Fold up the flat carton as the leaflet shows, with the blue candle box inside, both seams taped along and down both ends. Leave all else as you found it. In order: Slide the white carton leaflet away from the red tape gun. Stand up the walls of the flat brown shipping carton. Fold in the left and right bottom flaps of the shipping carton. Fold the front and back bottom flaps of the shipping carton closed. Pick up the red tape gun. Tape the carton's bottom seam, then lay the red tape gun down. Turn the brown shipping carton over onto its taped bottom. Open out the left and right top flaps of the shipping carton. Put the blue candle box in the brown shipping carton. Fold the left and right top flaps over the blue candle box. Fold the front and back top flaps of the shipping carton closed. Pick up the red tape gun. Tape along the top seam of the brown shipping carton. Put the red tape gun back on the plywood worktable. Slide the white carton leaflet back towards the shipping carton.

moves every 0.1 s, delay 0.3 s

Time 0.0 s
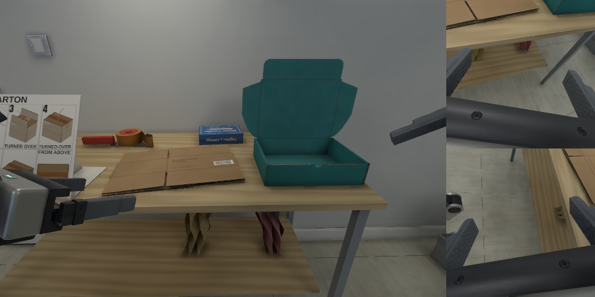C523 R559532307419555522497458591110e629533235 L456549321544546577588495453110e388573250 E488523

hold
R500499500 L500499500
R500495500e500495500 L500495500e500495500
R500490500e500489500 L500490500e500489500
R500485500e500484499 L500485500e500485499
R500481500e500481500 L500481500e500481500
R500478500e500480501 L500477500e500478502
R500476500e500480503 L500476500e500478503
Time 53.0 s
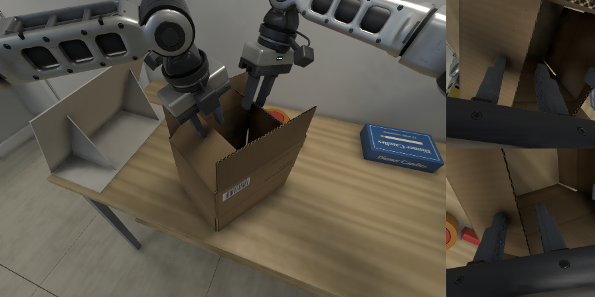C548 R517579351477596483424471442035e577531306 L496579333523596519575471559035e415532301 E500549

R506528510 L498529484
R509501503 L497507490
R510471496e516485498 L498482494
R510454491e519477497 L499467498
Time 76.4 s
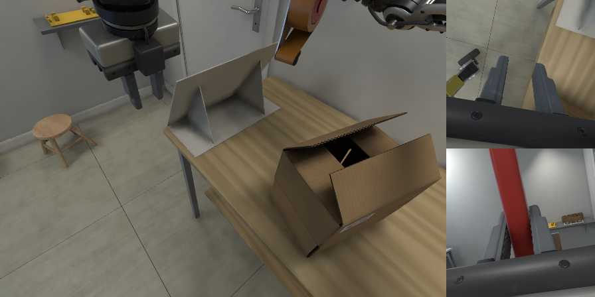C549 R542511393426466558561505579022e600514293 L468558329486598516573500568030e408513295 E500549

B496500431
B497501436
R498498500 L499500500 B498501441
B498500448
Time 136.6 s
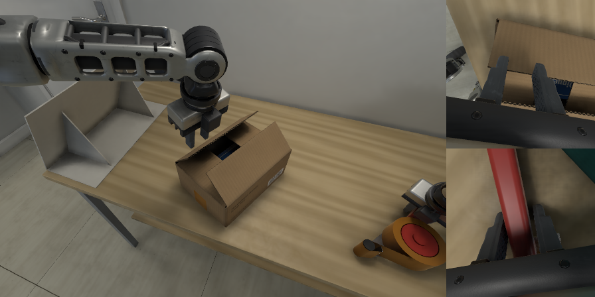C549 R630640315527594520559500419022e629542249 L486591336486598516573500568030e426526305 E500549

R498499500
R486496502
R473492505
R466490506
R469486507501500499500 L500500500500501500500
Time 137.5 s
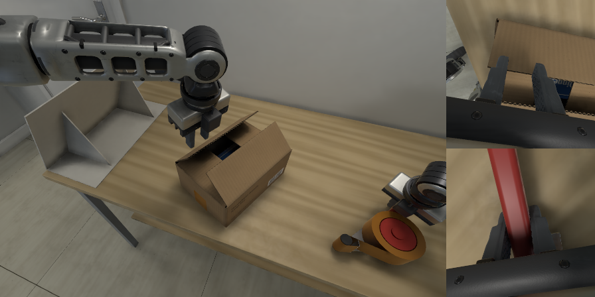C549 R617636317529593522559501419022e628543252 L486591336486598516574500568030e426526305 E500549

R497446542528495488500 L507500500502511501540
R491445542528493490500 L506500500502511500540
R483445541528490491500 L506500501502511500530
R478446540527488492500 L506500501501510501500
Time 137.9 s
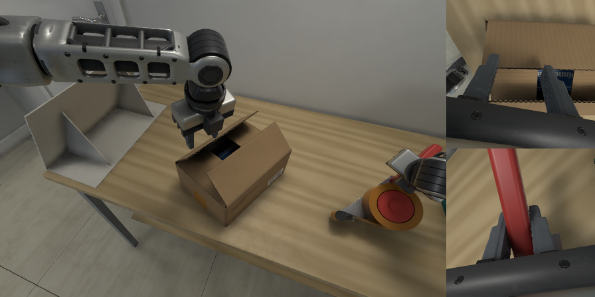C549 R619613335547565559564521426022e629542250 L489591337488597521584499554066e427526305 E500549

R473448538526486493500e496503512 L507499501501510501500
R468450536524485493500 L507499501502511500500
R461452534523482494500 L506500500502511500500
R456455531522480494500 L506500500502510500500
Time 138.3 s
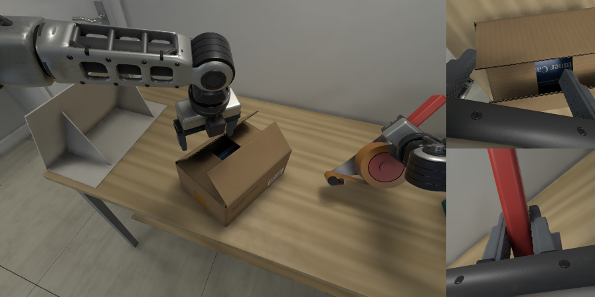C549 R612592351544532584576537447022e628544253 L491591337491596525591498541100e428526305 E500549

R452459529520479493500 L507500501502510501500
R448463527518477493500 L507500501502511501500
R444467525517475492500e488506523 L506500500502511500500
R441472522515473491500e485504527 L506500500502510500500
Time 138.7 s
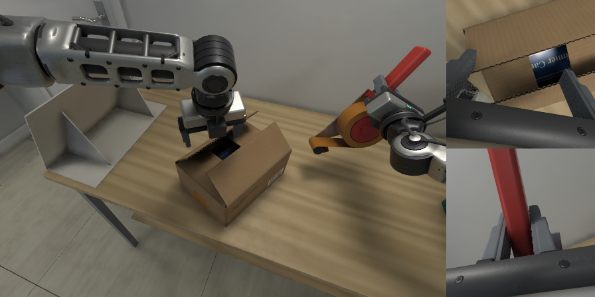C549 R593568368517490598590542489022e625546259 L495590337495596529597498524100e428526305 E500549

R440479520513472490500e483503528 L506500501502510500500
R441487520510472488500e479499532 L507500500502511501500
R442496520508472486500e474491538 L506500500501511501500
R448501518506474485500 L506499500501510500500
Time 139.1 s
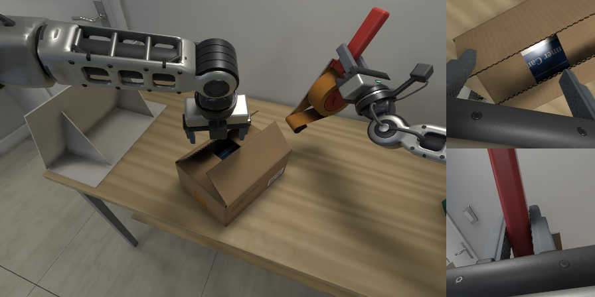C549 R571556377482468593591531529022e619550270 L497590338498595532600498509100e429526305 E500549

R469502511503484490500 L504500500501506500500
hold
R501499500500500499500
hold
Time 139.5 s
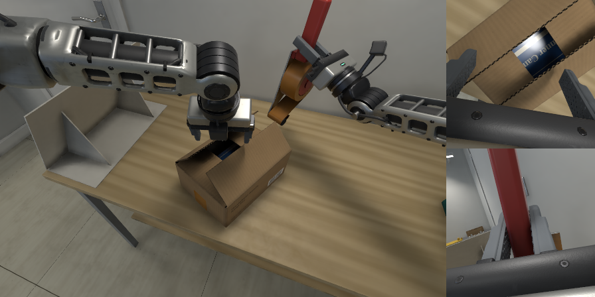C549 R544553386437465569572507569022e608547285 L500590338503594534600499492100e429526305 E500549

R499500500 L499502500
R497511497 L499513500
R496522495 L500525500
R495527494 L500530500e503512501
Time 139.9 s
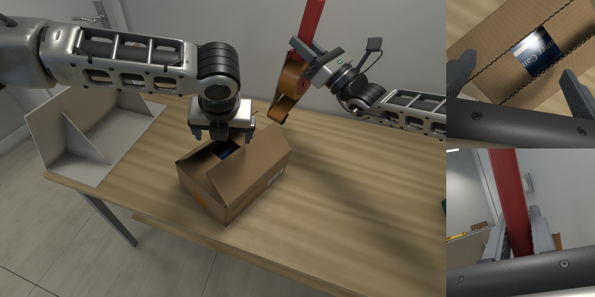C549 R543554386435466568571506570022e606546287 L501591338504594534600500491100e429526306 E500549

R494527494 L500530499
R494527494 L500531499
R494525495 L499531499
R492517494500500499500 L499524499
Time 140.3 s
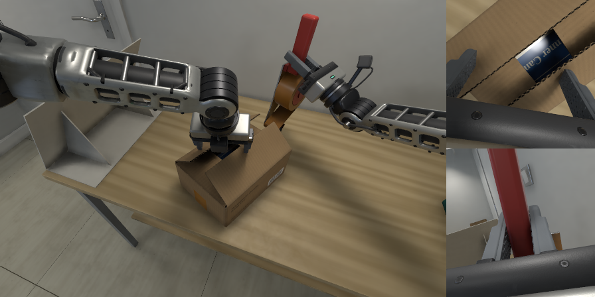C549 R542561384435466568571506570022e605550287 L501599338504594534600500491100e430529306 E500549

R491508492 L499517499
R490502491 L499513499
R491500492 L499513499
R491500493 L499513499
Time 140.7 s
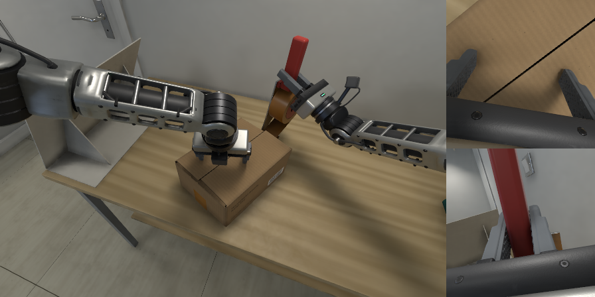C549 R538572381435466568571505570022e602555287 L501610338504594535600499491099e431535306 E500549

R490499493
R492493495
R495485497
R496481498498499503500
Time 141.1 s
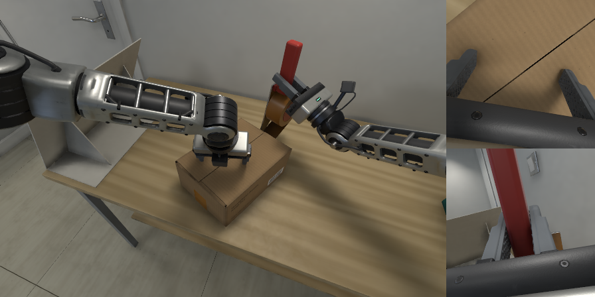C548 R536572378435466568571501570022e603556287 L501611339503593536600500491099e432536307 E500549

R495480498499499502500
R491478494502500498500
R486476489505500495500
R482480484507500492500
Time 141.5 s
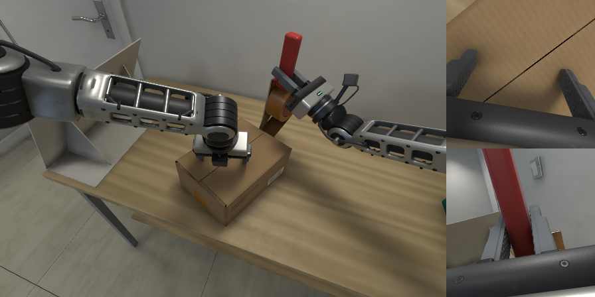C548 R534567376434466567571501570023e606554285 L501610339503593536600500491099e432536307 E500549

R479485481509499491500
R477493480509499491500e502497498
R476500479507500493500
R478504481505500495500
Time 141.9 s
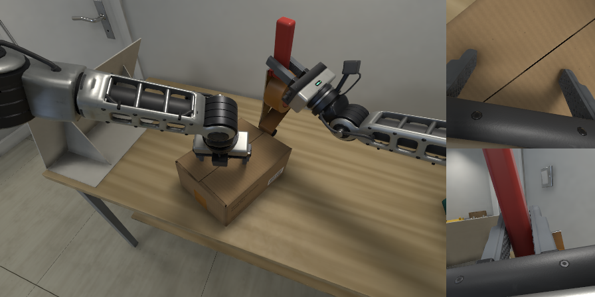C548 R527557370431467564571485569023e609552283 L501610339503593536600500491099e432536307 E500549

R482507484504500496500
R484508486503499497500
R485509487501499498500 L499511499
R491508493499500499500 L499505499
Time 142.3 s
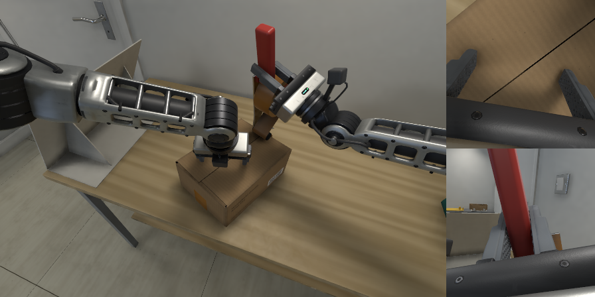C548 R519556362427467560569471567022e609553282 L501611339503593536600500491099e432536307 E500549

L498497500497499499481
L491493506492491497500
L484490513488482495500
L480491516485479495500
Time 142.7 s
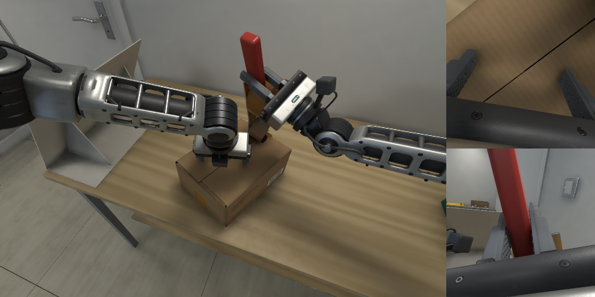C548 R513557356426468558567464565022e608556281 L501611338503594535600500491100e432536306 E500549

R501507501 L481493515484478495500
L488497513485478494500
L494501511485478495500
L496503510485479495500
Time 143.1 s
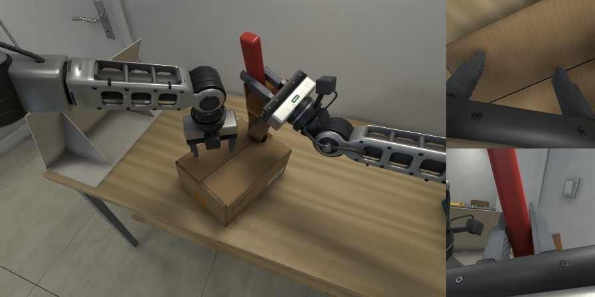C548 R513557356426468558567464565022e609556281 L493607343503598517598494519080e428536306 E500549

L497503510486479495500
L497504509486479495500
L498504509487480496500
L503508504492488497500
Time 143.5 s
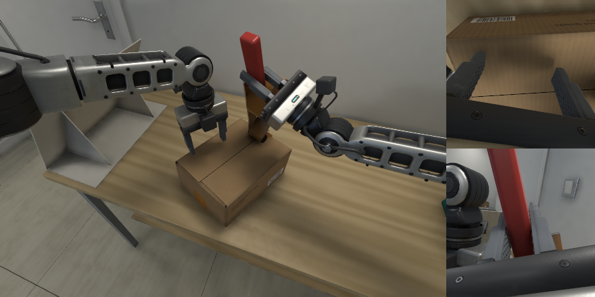C548 R513557356426468558567464565022e608556281 L490607348509599496585494552080e430539305 E500549

L506511499497496499500
L505511498
L501508500e502500500
L500509501
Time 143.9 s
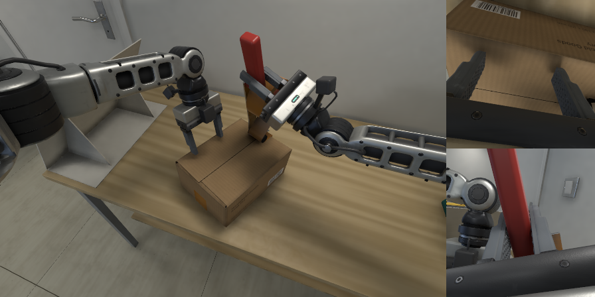C548 R513557356426468558567464565022e609556281 L491610350517597483571500571080e435544306 E500549

L500511501
L500512501
hold
hold
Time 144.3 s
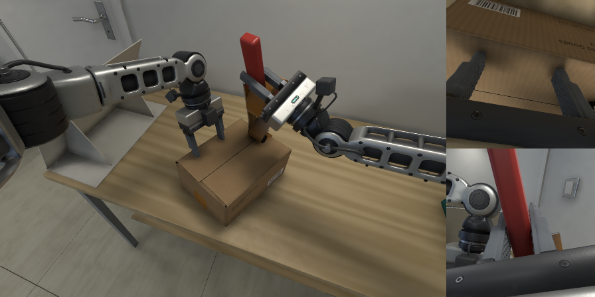C548 R513557356426467558567464565022e608556282 L491612350517597483571500571080e436544306 E500549

R493508495499500500500
R484509486500500498500
R475511478502500496500
R470512473504500495500
R468513471504499494500
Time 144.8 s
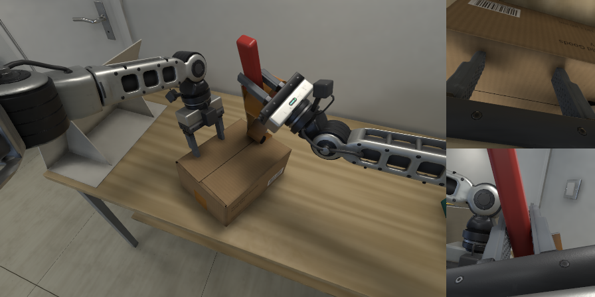C548 R510557354425468558566462564022e608557282 L491611351517597483571500571080e436544306 E500549

R468513471503499494500
R467514471503500495500e486519500
R467514471504500495500
R468515471504499494500
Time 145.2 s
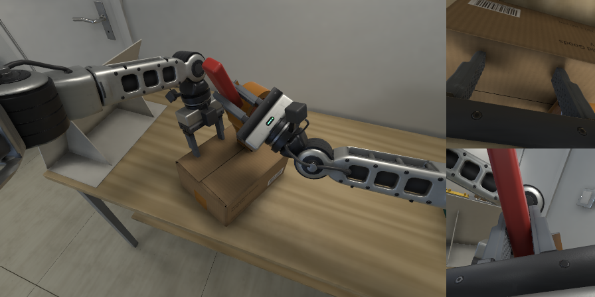C548 R497560341422470555561448560022e605564281 L491611351517597483571500571080e436544306 E500549

R468515471503499495500
R468515471503500495500
R468516471503500495500
R469516472503500495500
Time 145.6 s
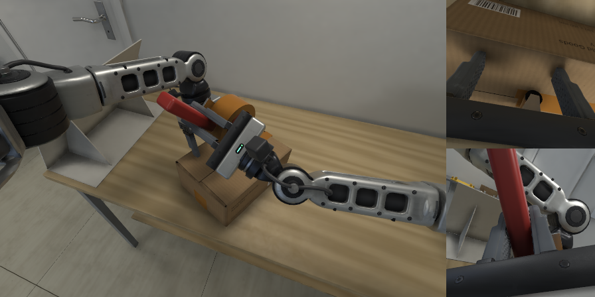C548 R485563329419473552556437554022e598571281 L491611351517597483571500571080e436544306 E500549

R469516472503500495500e475512504
R469516472503499495500
R470517473503499495500
R471517473504500495500
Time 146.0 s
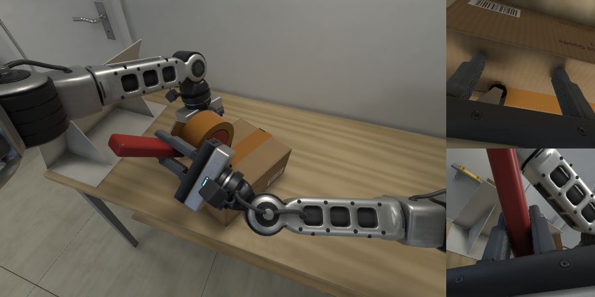C548 R469569314416477549547424545022e589577283 L491611351517597483571500571080e436544306 E500549

R471517474503500495500
R476514479502500497500
R483511485500500499500
R493509495
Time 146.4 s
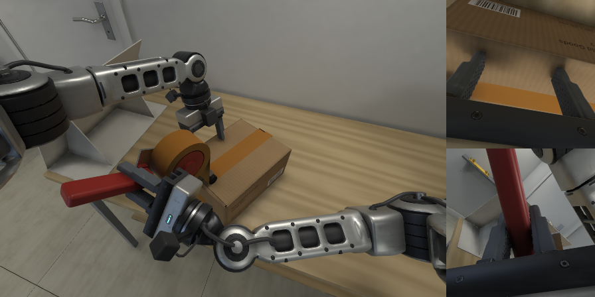C548 R458574302414481547539416538022e577582284 L491612351517597483571500571080e436544306 E500549

R502507505498500501500
R506508508
R507512509
R507513510
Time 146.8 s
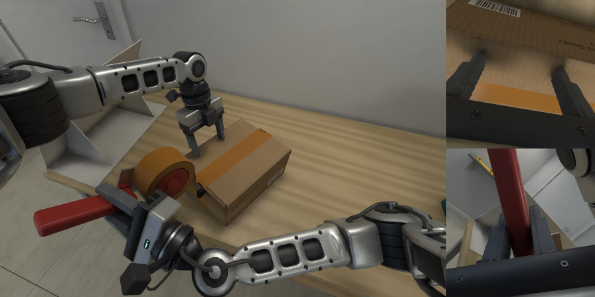C548 R450579295413483547536414536022e569586282 L491612350517597483571500571080e437544306 E500549

R507512510
R506510509
R505510507504501496500
R504510506
